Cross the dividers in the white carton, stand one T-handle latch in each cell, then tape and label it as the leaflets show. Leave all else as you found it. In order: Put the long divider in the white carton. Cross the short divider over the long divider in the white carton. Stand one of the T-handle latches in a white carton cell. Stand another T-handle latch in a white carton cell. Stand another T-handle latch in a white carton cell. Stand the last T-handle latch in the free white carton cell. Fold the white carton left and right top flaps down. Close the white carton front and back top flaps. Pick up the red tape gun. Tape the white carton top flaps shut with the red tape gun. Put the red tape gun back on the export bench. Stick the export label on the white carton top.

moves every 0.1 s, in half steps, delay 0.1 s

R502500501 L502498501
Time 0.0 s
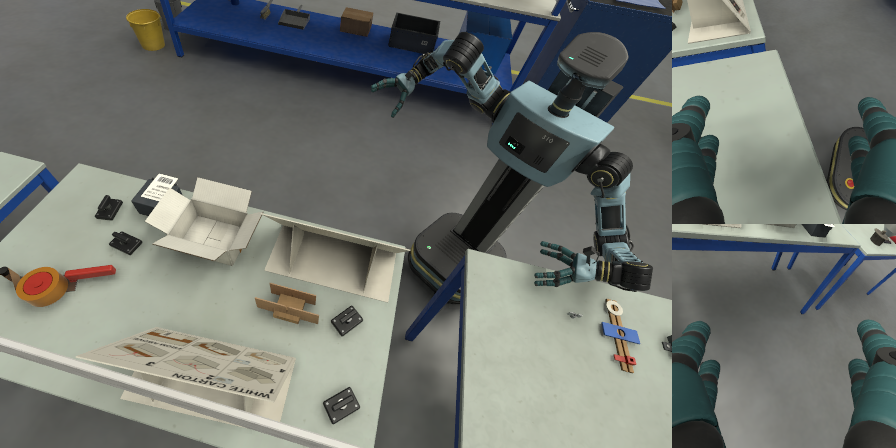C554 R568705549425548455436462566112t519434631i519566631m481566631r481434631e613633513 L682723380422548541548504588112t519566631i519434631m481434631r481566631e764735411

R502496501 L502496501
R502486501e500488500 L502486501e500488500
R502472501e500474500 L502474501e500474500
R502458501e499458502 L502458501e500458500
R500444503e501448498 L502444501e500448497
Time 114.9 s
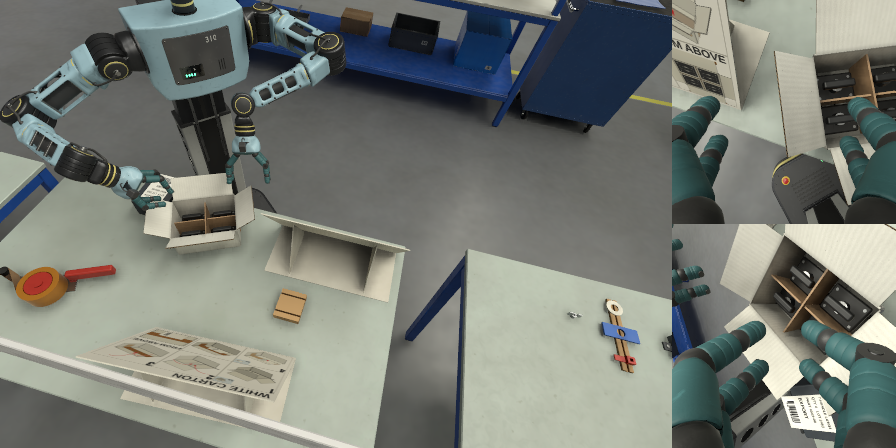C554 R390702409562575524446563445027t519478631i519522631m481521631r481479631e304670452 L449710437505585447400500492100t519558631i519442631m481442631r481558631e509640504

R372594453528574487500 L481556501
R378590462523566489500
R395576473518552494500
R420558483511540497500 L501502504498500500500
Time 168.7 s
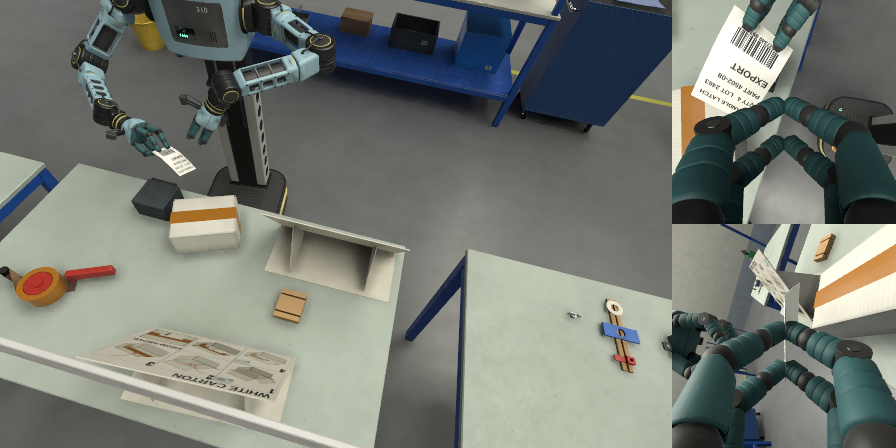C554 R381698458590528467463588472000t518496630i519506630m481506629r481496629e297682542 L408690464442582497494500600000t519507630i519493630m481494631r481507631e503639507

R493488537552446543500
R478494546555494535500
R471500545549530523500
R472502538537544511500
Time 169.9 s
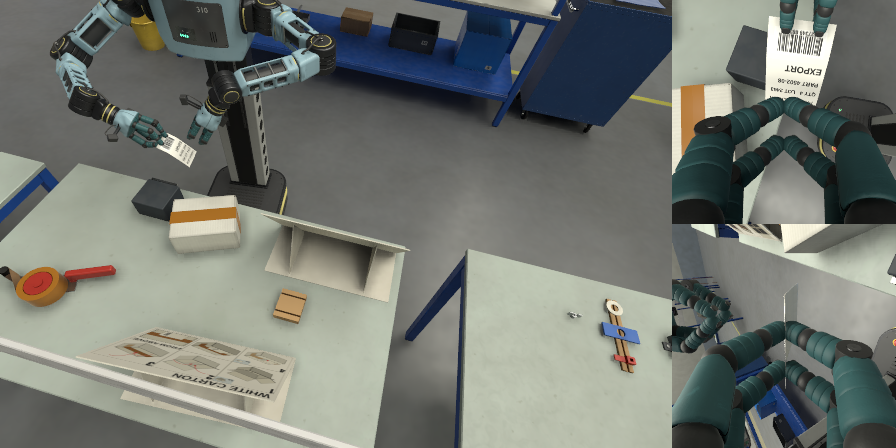C554 R377698467585553493447585504000t518496630i519506630m481506629r481496629e292672537 L408690464442582497494500600000t519507630i519493630m481494631r481507631e504639507

B518500518
B530500530
B540500540
B547500546
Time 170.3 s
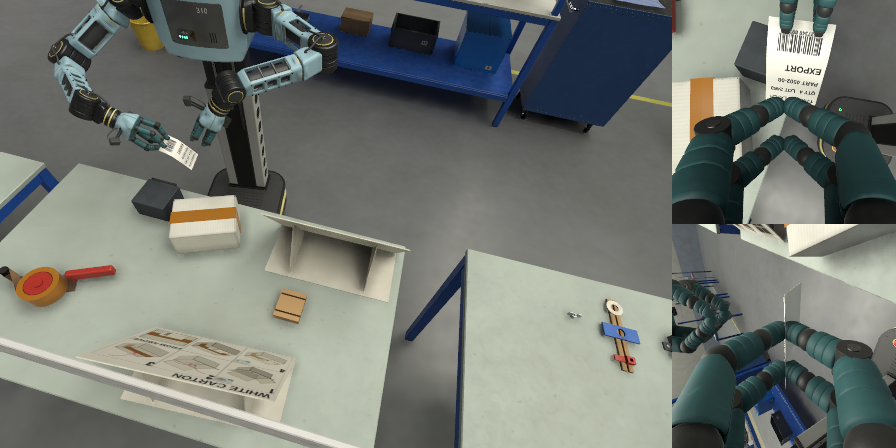C554 R383698459585553498447585501000t518496630i519506630m481506629r481496629e295673519 L414690457443582493489500599000t519507630i519493630m481494631r481507631e507639504

B549500549
Rm500470479r500529479 B547500547
B542500542
B533500533
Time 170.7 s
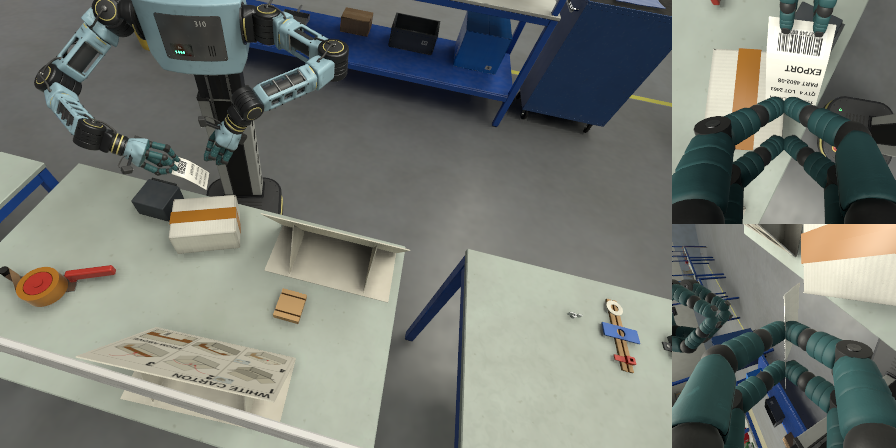C554 R398698436584553510448585494000t518496630i519506630m481506629r481496629e302672486 L429691439444582486475500597000t519507630i519493630m481494631r481507631e516639500

B521500521
B509500509
hold
Rt500522486i500465472
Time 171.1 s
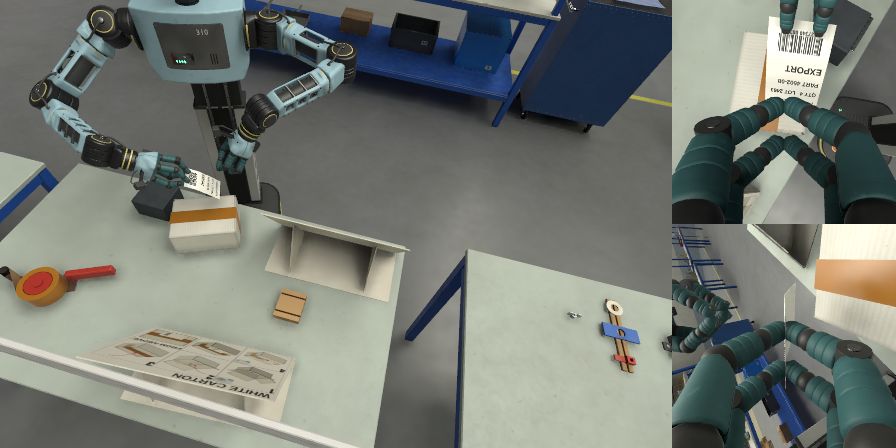C554 R406698429584553514448585491000t518496630i519506630m481506629r481496629e305672477 L436690433445582483470500595000t519507630i519493630m481494631r481507631e518639500

hold
hold
hold
hold
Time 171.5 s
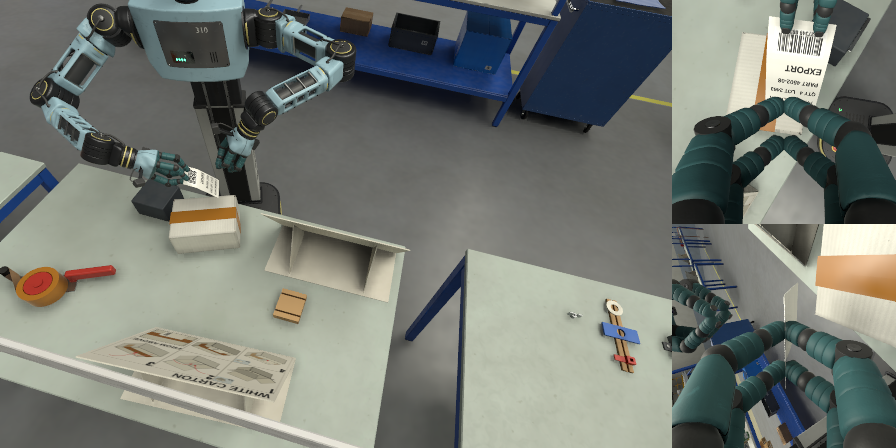C554 R405698430584553514448585491000t518496630i519506630m481506629r481496629e306673477 L436690434445582483470500595000t519507630i519493630m481494631r481507631e518639499

hold
R499500504 L499502504
R498508502 L499522504
R500518498 L500546502
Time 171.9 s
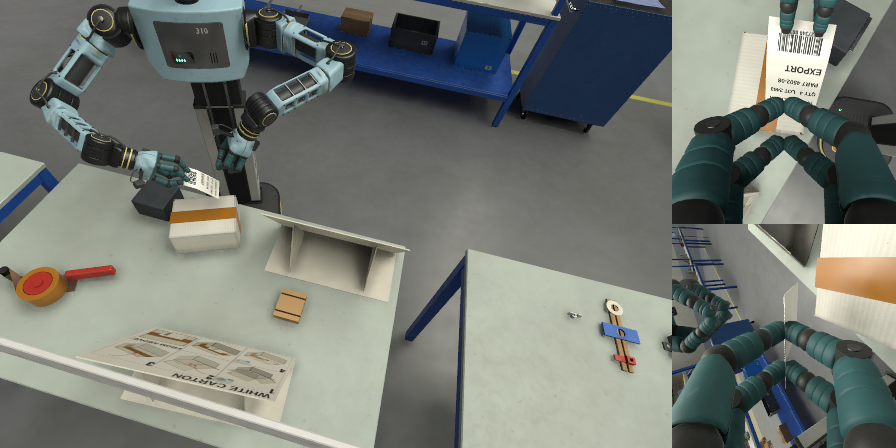C554 R405698430584553514448585491000t518496630i519506630m481506629r481496629e306673477 L436690434445582483470500595000t519507630i519493630m481494631r481507631e518639499

R499532494 L502576500
R499544494 L504594499
R499554496 L500598500
R500558498 L492588500500498498500
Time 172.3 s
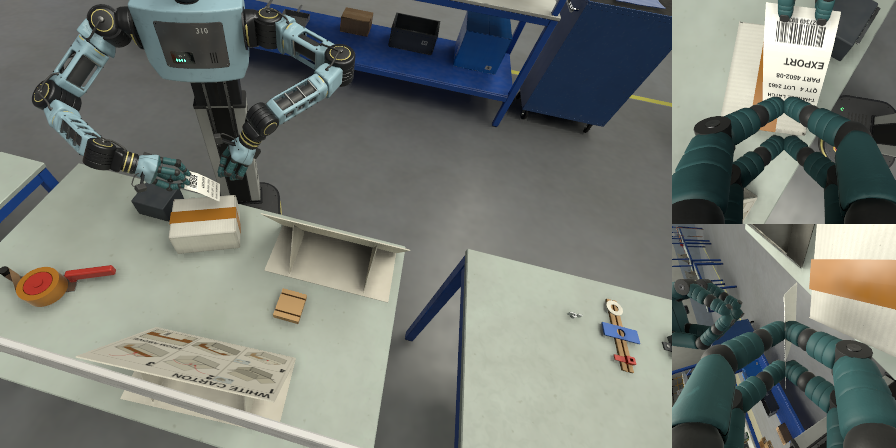C554 R405703428584553514448585491000t518496630i519506630m481506629r481496629e307675477 L436702433445582483470500595000t519507630i519493630m481494631r481507631e517645498

R500558500 L482570500
R498556502498500502500 L473552498
R494550501499500504500 L467536497
R492544502498500509500 L460522496
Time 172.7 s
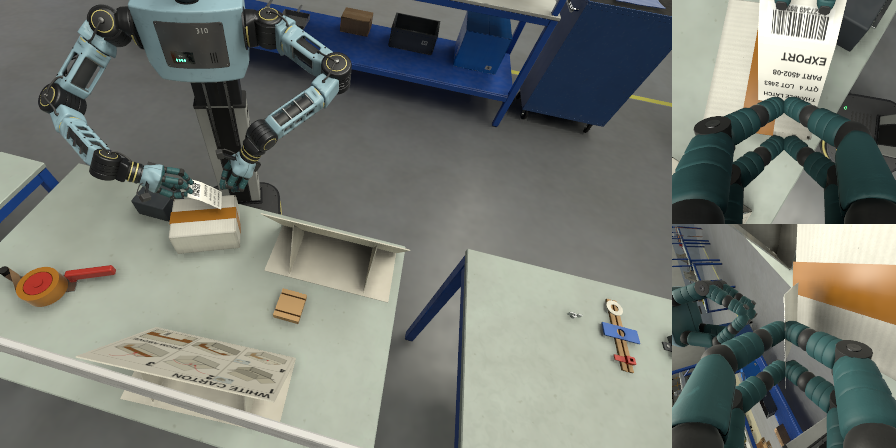C554 R405712428584553514448585491000t518496630i519506630m481506629r481496629e309677478 L434713433446582483470500595000t519507630i519493630m481494631r481507631e514648495

R490536500497500513500 L456520495e473506471
R488534501495500517500 L454520495e469508468
R486532501495500526500 L452526494e467512468
R488530501495500534500 L450530494e465516469
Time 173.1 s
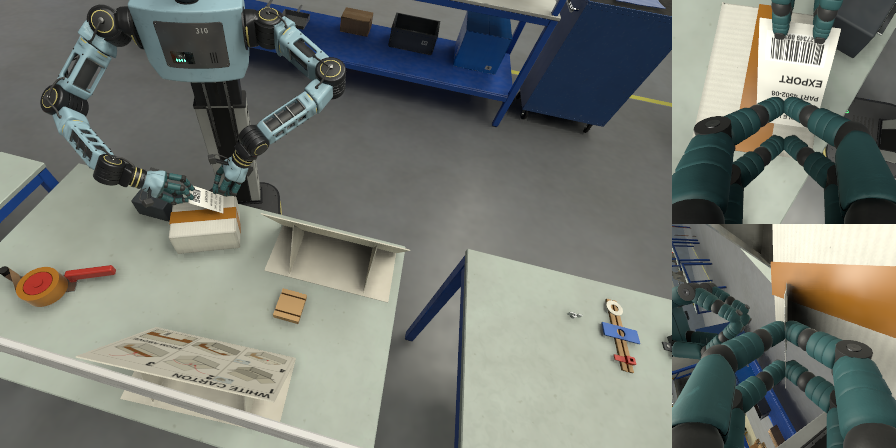C554 R404719428580559513442581490000t518496630i519506630m481506629r481496629e309677478 L427717432446582483470500595000t519507630i519493630m481494631r481507631e510650491

R490526500492500540500 L454536495e463516469
R494524499493500542500 L462540496
R496520501492500540500 L473540498
R498516502494500538500 L481536498
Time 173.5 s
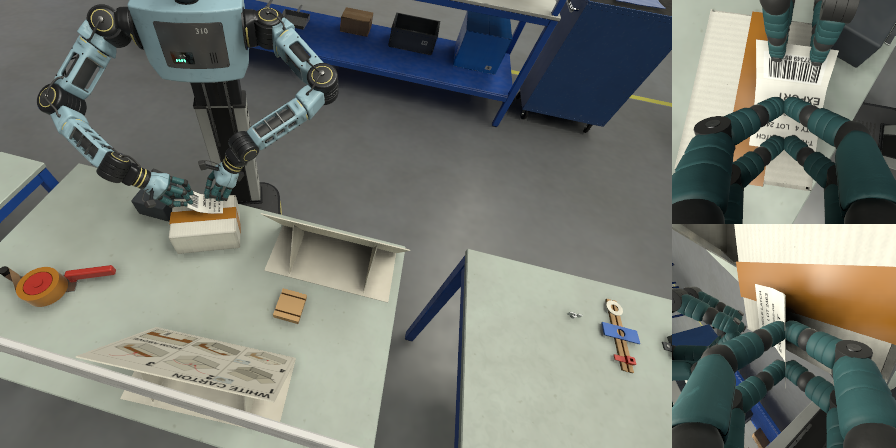C554 R402724428566574512427567487000t518496630i519506630m481506629r481496629e311674474 L420723430446582483470500595000t519507630i519493630m481494631r481507631e504652486

R498512502493500534500 L488532502
R498508502494500530500 L494526501
L496518503
hold
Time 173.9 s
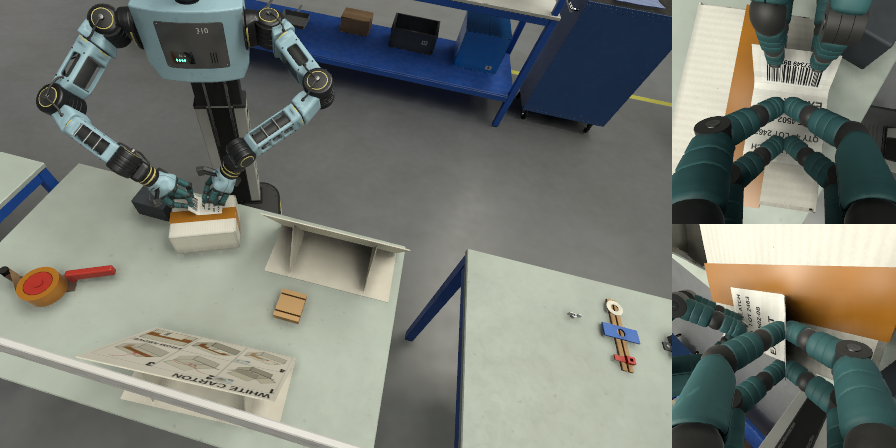C554 R402726428552585509416553485000t518496630i519506630m481506629r481496629e314672471 L418728430446582483469500595000t519507630i519493630m481494631r481507631e502655486

Rt500522487i500465471m500470478r500528480
L498504502500500500500
hold
hold
Rt500512494i500480488m500483491r500515492
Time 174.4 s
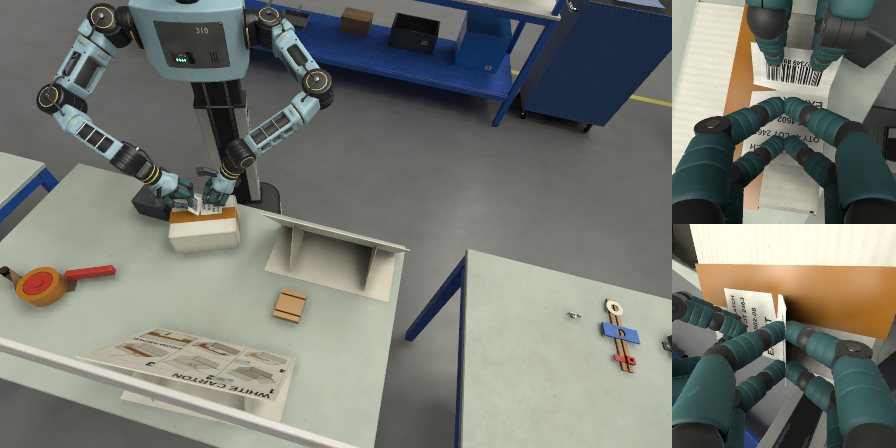C554 R402726428550586508415550485000t518496630i519506630m481506629r481496629e314672470 L418728430446582482469500595000t519507630i519493630m481494630r481507630e502655486

Rt500501500i500500501m500501500r500501500
Rt500498500i500502500m500502500r500498500
Rt500496500i500504500m500504500r500496500
Rt500490500i500507499m500507500r500492500
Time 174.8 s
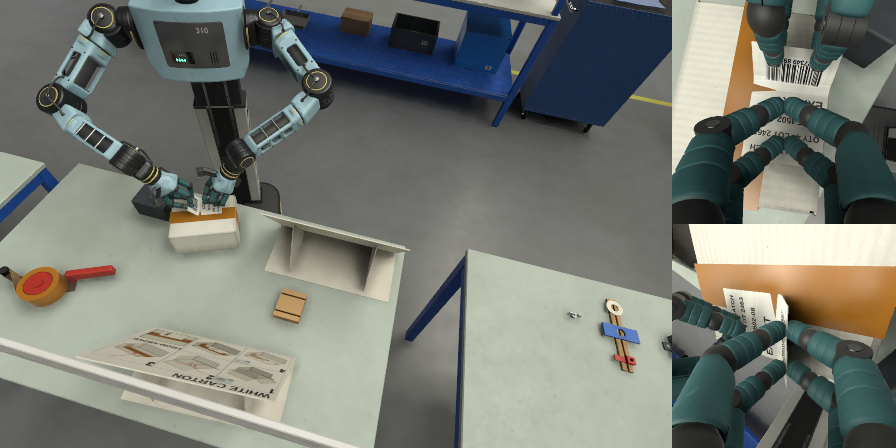C554 R401726428550586508415550485000t518494631i519508631m481509629r481494630e314672471 L418728430446582482470500595000t519507630i519493630m481494630r481507630e502655486

Rt500490500i500508500m500510501r500490501
Rt500494500i500508500m500506501r500493501 Lm500503499
Ri500506500m500501501
R496498501
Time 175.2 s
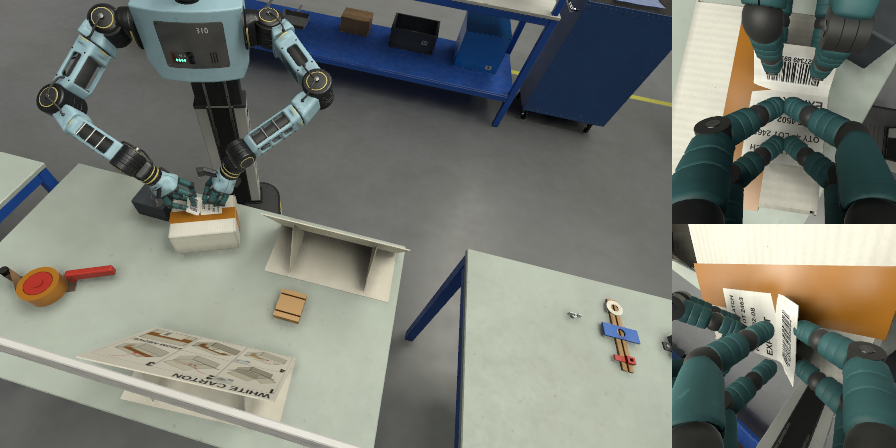C554 R401726428550586509415550485016t518485631i519517631m481517630r481485631e314672470 L418728430446582482470500595000t519507630i519493630m481494630r481507630e502655486

R492500500 Lr500497499
R485500499
R477500497
R468500494i500500499
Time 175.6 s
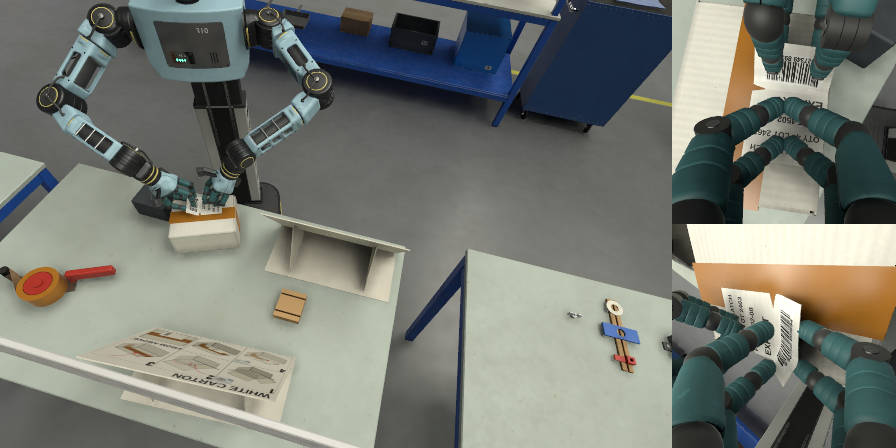C554 R400727428550586509415550485016t518485631i519518631m481515631r481485631e314672471 L418728430446582482470500595000t519507630i519493630m481494630r481507630e502655486

R460496494500502498500 L500504502
R458492493499502496500
R460488494i500499500 L500504502m500502499
R469490496501500496500
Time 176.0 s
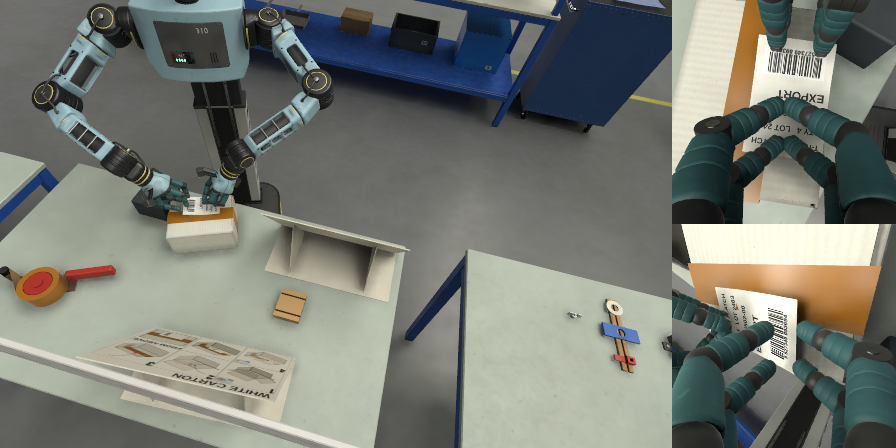C554 R394726427551586508416552486016t518485631i519518630m481515631r481485631e310671473 L418728430446582482470500595000t519507630i519493630m481494630r481507630e502655486

Ri500498500 Lr500498499
R492496500i500498500
hold
Lm500502499
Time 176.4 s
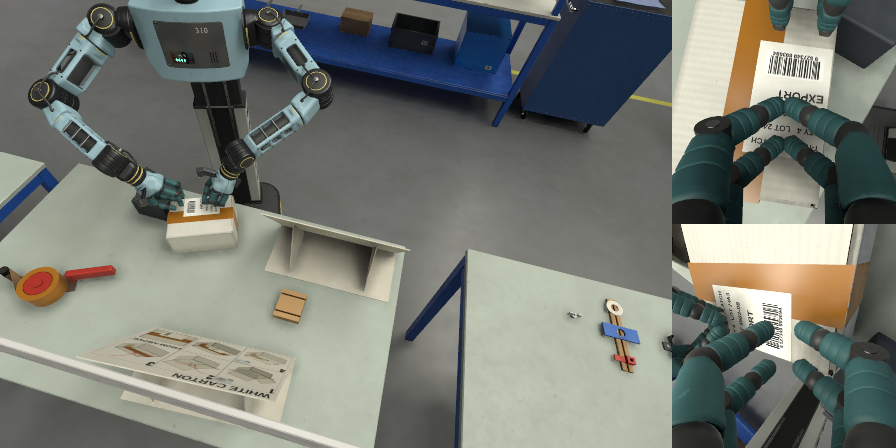C554 R392725426552585509416553486014t518485631i519515630m481515631r481485631e308670474 L418728430446582482469500595000t519507630i519493630m481494630r481507630e502655486

hold
hold
hold
Lr500498499
R502498500
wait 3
R515490505501500494500t500504500i500497500m500496500r500504500
R528484506502500489500
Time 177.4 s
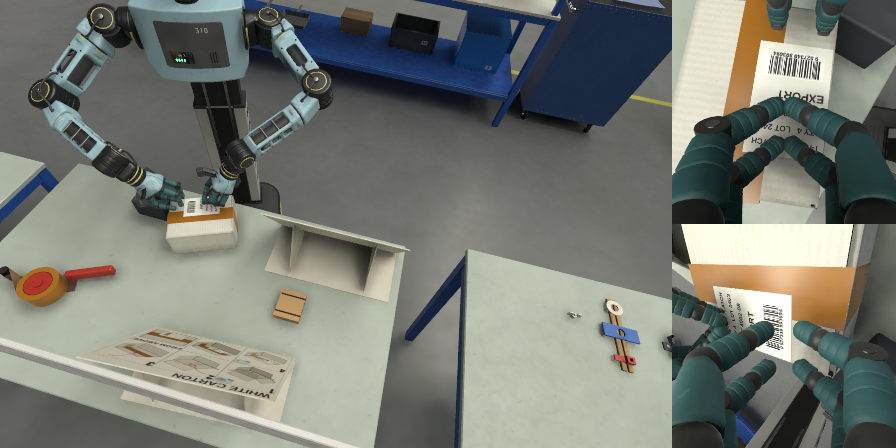C554 R392725426552585509416553486014t518485631i519515630m481515631r481485631e308670473 L418728430446582482469500595000t519507630i519493630m481494630r481507630e502655486

R549488510502500489500t500504500i500496500r500504500
R560500512t500505500i500497500m500496500r500504500
R562516514i500497500m500496500r500504500
R556528513t500505500i500497500m500496500r500504500
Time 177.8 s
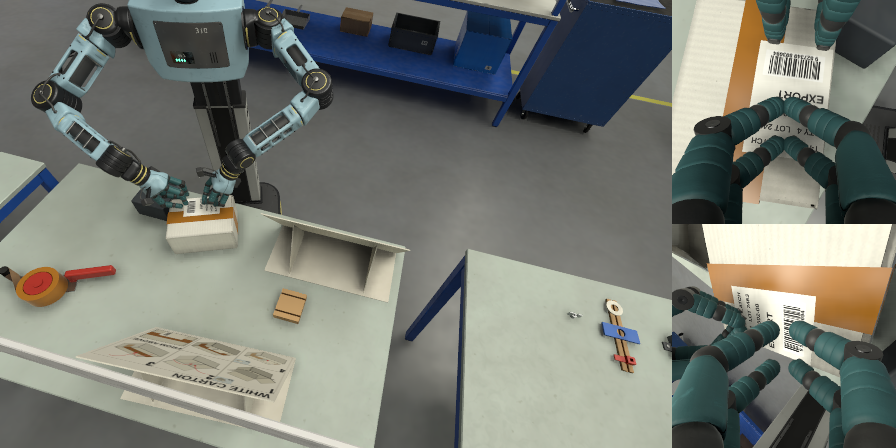C554 R401724427556582510419557486003t518492631i519511630m481510631r481490631e312672472 L418728430446582482469500595000t519507630i519493630m481494630r481507630e502655486

R541532510t500504500i500497500m500496500r500504500
R524532505i500497500m500496500r500504500
R502522502t500502500i500496500m500496500
R483512497t500503499i500497499m500496499r500504499
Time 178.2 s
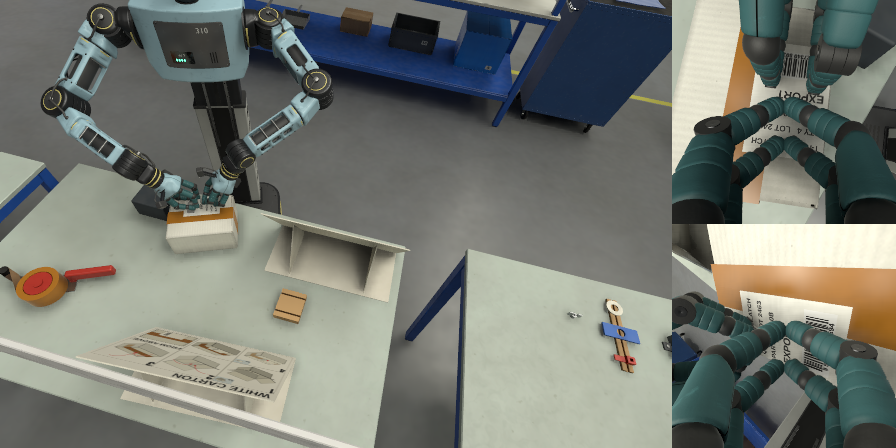C554 R406729428556582510419557486000t518495631i519509631m481507631r481493631e316675471 L418728430446582482470500595000t519507630i519493630m481494630r481507630e502655485

R471504496t500511495i500485493m500484492r500516492
R467500497t500506497i500492497m500492496r500509496
R471502498t500504499i500496499m500495498r500505498
R479502498t500502499i500496498m500496498
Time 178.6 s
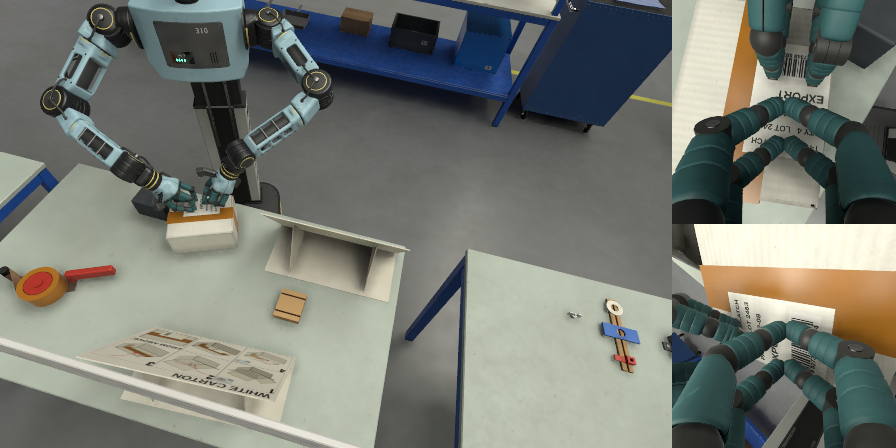C554 R402730427556582510419557486000t518496631i519508631m481506631r481494631e313674473 L418728430446582482470500595000t519507630i519493630m481494630r481507630e502655486

Ri500496498m500496498r500504498 L496502501
L488500501
L477500499
Ri500497499 L467500497
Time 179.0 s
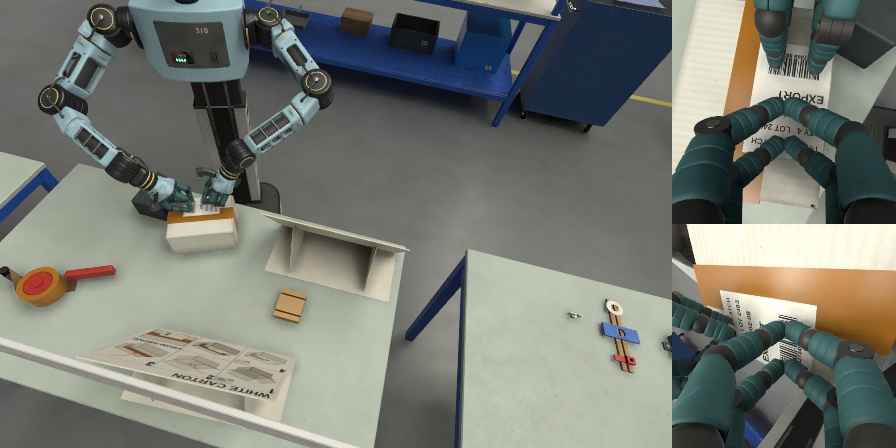C554 R400730427556582510419557486000t518495631i519507630m481507631r481494631e313674473 L417728430446582482469500595000t519507630i519493630m481494630r481507630e501655485

L462500496
L462500496
R498500502i500498499m500496498 L471500498
Rt500502499 L477500499
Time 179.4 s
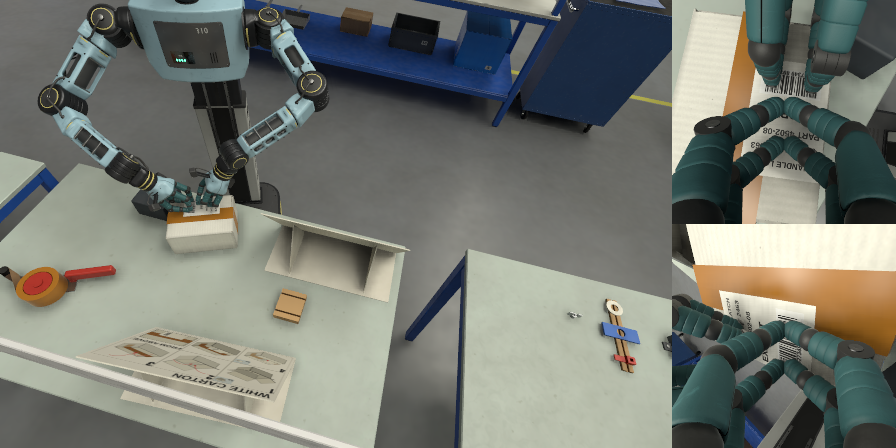C554 R400730427556582510419557486000t518495631i519507630m481507631r481494631e313674473 L412728429446582483469500595000t519507630i519493630m481494630r481507630e497656482

Rr500504498
hold
Rm500496498
hold
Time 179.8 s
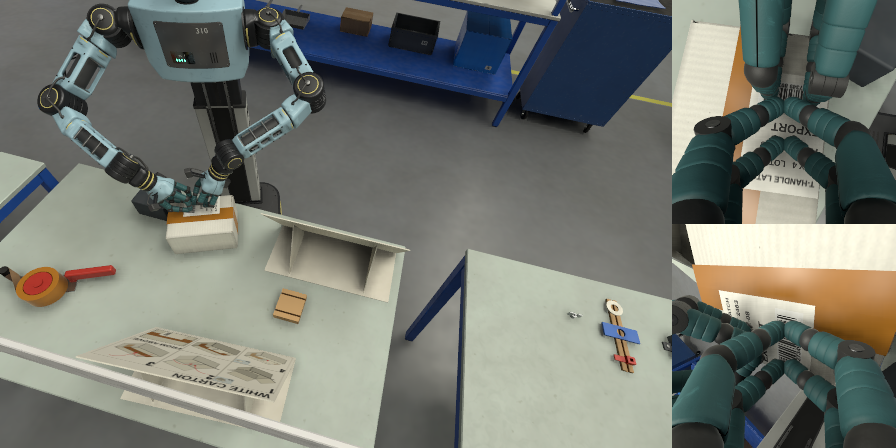C554 R399730427556582510419557486000t518495631i519507630m481507631r481494631e312674473 L410728429446582483469500595000t519507630i519493630m481494630r481507630e496656482

hold
R498488502t500500499i500501499m500499499r500501499 L500488502t500501500i500501500m500499500r500500499
R494474501t500490500i500510500m500509500r500491500 L505474503t500511501i500490501m500490501r500509501
R484448499t500480501i500519501m500519501r500480501 L516448507t500521501i500479501m500480501r500519501
R469426500t500477500i500521501m500522500r500478500 L532428514t500522500i500476501m500479501r500521501
R447408501t500480500i500515501m500516500r500479500 L551408520t500519500i500479500
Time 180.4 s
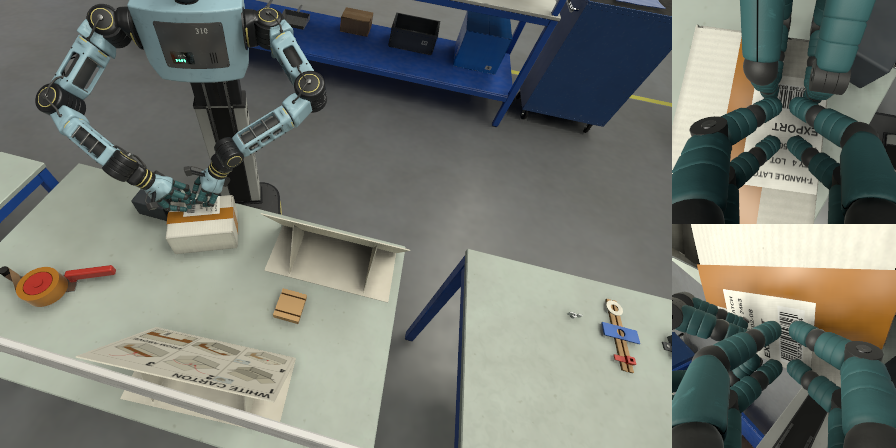C554 R398726427556582510419557486020t519482632i519518631m481517631r481485631e310672473 L411724429446582482469500595020t519519631i519483631m481482631r481518631e499653483

R427398501t500492500r500485500 L571400526i500490500r500508500
R410402499t500498500i500502500m500503500r500495500 L588402529t500502500i500498500m500497500
R401412496t500502500r500501500 L594412531t500498500
R411432496 L586432529t500497500i500502500
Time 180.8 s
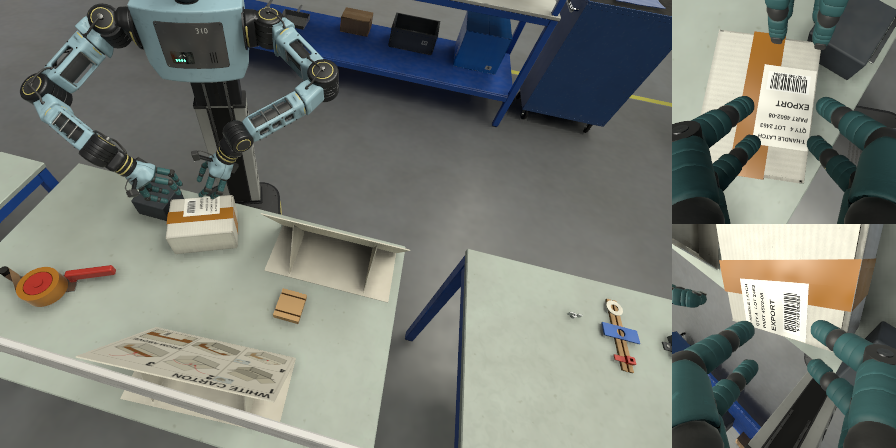C554 R385709426556582509419557486043t519470631i519529631m481529631r481469631e300664477 L424707433446582482469501595046t519532631i519470631m481471631r481529631e511646491

R428452499 L570452524t500497500
R455472499t500501500i500499500m500499500r500502500 L544472515
L524486507i500501500
R490494500 Lt500499500m500501500r500499500
